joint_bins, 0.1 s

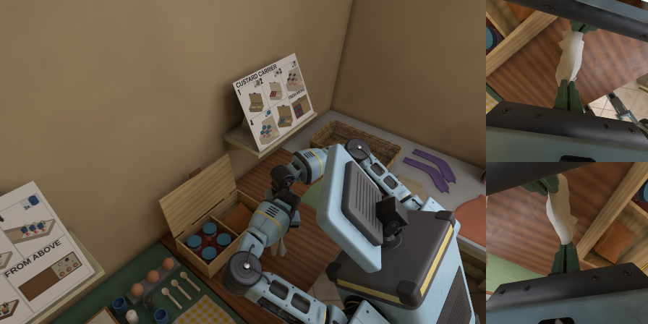R joints 145 14 -105 86 -67 82 114, 528 -31 158, 1 1 -100, 72 69 2, 2. L joints 141 23 -94 108 103 -83 38, 458 39 159, 9 -7 -99, -72 -69 -2, 2. Torso joints 336. Base. Camera 82 678 1141, 51 -57 -65, -74 -67 0

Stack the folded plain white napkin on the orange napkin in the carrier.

130 129 127 130 129 127 141 12 127 129 129 126 128 127 114 0 128 128 128 128
